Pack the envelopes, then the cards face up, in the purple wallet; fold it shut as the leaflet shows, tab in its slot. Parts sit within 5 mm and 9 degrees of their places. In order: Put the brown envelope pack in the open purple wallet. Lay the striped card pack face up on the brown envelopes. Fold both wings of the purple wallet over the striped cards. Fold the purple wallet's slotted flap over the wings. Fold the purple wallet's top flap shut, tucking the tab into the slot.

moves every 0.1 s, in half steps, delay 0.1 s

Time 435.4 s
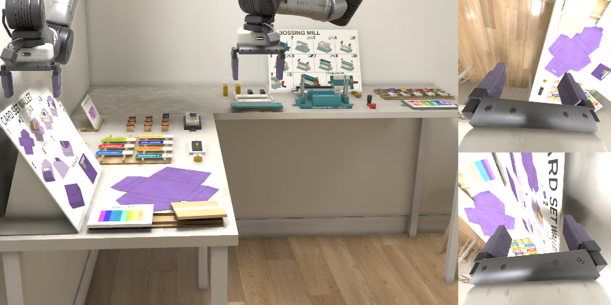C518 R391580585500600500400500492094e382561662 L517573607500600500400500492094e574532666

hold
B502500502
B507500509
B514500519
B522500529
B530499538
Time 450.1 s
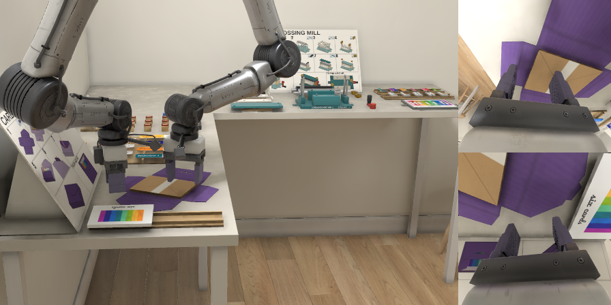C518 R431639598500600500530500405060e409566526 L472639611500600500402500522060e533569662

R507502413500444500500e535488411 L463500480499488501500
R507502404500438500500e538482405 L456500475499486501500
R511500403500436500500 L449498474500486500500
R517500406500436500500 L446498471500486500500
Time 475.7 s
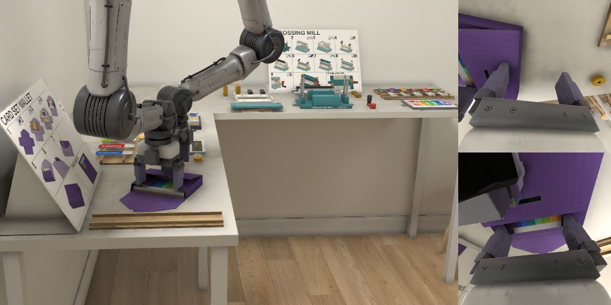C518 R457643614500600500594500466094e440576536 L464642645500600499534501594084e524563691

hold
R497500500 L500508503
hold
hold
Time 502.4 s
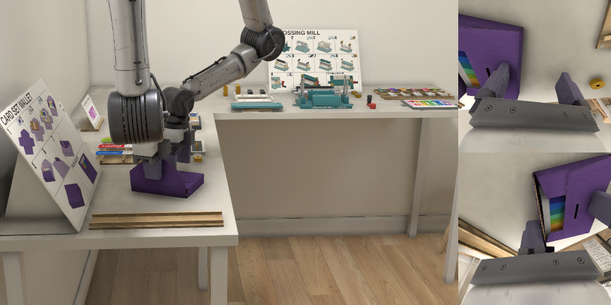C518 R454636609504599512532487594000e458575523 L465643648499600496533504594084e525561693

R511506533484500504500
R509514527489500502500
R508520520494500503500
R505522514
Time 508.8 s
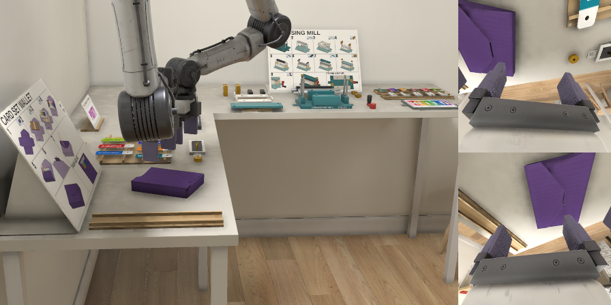C518 R458622612500600500532500595094e461575530 L469624653500600500533500594093e530553702

hold
hold
hold
hold
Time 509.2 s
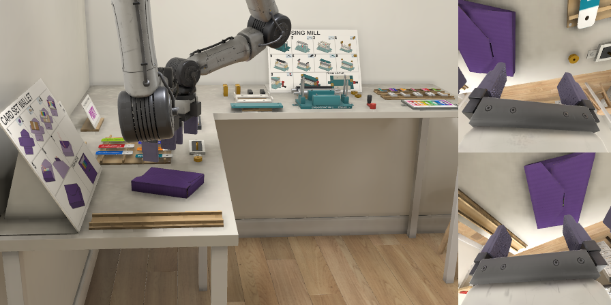C518 R458622612500600500532500595094e461575530 L469624653500600500533500594093e530553702

done
